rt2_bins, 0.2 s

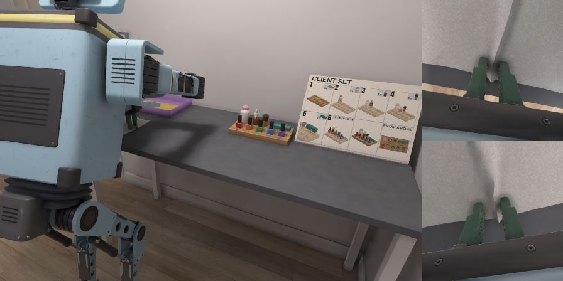R 378 -8 814, 0 0 -100, 98 -22 0, 23. L 425 199 814, 0 0 -100, -98 22 0, 16. Base. Camera -645 -627 1314, 87 20 -45, 23 -97 1

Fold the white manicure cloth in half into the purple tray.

0 128 128 128 128 128 128 208 128 128 128 128 128 128 222 128 128 128
